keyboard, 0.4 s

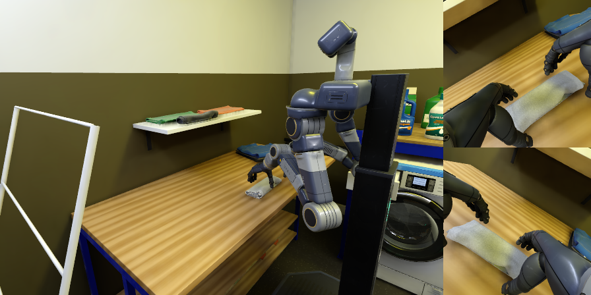R 275 481 1160, -16 98 -15, -84 -6 54, 86, tips 15 -4 124, 21 97 125, 4 97 125, -13 98 122, -28 98 106. L 188 482 1051, 11 98 19, 70 6 -71, 87, tips 15 4 124, 21 -97 125, 4 -97 125, -13 -97 122, -28 -98 106. Base. Camera 1354, -1 28 96, 100 3 0

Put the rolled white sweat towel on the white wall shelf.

R> a19 f2 w7 k1 q1 l2 L> a12 f2 w16 k2 e1 l2
